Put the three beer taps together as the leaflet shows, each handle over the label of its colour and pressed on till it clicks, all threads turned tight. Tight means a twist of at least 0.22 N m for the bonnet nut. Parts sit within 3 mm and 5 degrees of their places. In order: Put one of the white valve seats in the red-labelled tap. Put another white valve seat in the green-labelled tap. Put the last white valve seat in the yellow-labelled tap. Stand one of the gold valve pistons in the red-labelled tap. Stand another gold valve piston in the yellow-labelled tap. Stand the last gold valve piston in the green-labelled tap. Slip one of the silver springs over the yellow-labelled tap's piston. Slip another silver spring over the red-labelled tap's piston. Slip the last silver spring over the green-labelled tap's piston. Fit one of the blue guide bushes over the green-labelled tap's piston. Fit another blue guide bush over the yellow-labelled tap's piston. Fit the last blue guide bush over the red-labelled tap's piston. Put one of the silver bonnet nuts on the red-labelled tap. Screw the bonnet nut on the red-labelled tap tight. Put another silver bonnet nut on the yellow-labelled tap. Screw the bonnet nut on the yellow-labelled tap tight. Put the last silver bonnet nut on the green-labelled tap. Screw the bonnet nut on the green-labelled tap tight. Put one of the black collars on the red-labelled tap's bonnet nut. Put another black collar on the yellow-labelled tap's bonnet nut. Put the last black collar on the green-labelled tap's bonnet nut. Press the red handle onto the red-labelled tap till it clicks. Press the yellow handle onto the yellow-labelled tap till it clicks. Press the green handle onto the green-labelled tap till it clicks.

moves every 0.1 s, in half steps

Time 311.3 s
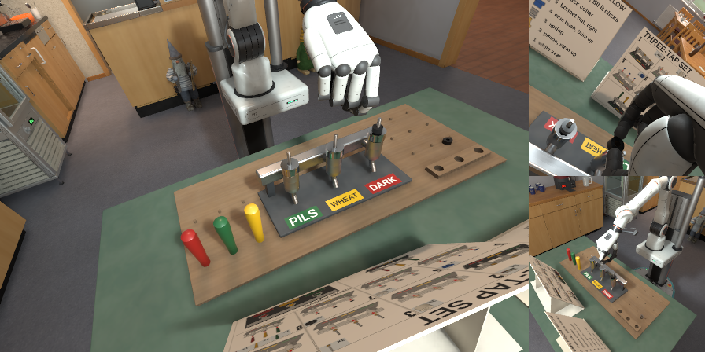C544 R533574368501600499535499406007t524546654i526585656m509564589r486560580l469560573e477484491

R459502454
R467522462500502500500
R476536474
R487532488
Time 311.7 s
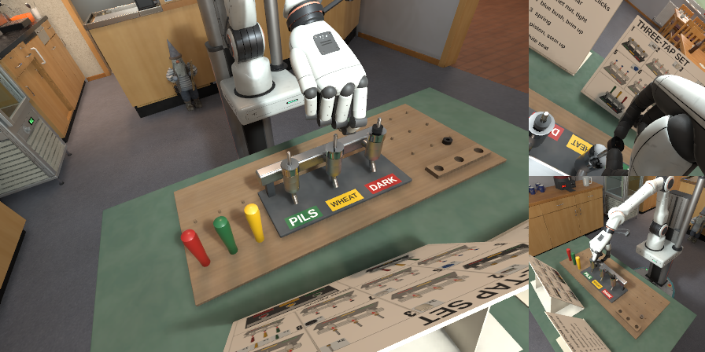C544 R527580361501600500534500406007t524546654i526585656m509564589r486560580l469560573e478485484

R493520497498500500500
R498508500
hold
hold
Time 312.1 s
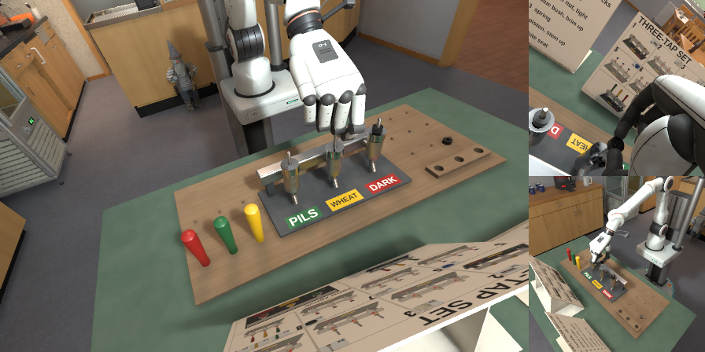C544 R527582361501600499534499406007t524546654i526585656m509564589r486560580l469560573e478485483

hold
hold
hold
R498498502
R499498504
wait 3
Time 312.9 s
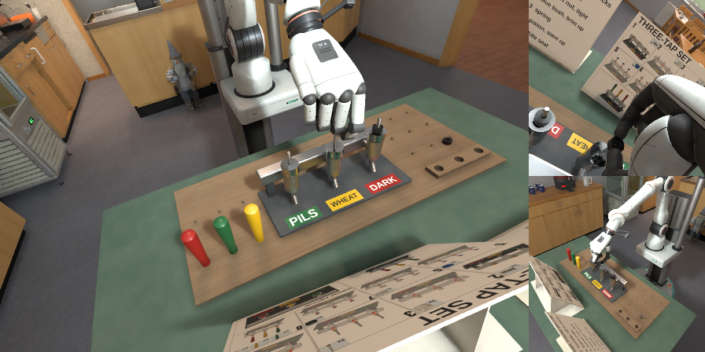C544 R527582361501600499534499406007t524546654i526585656m509564589r486560580l469560573e478485483

R498502498
R498508498502500500500
R498516500
R498524500
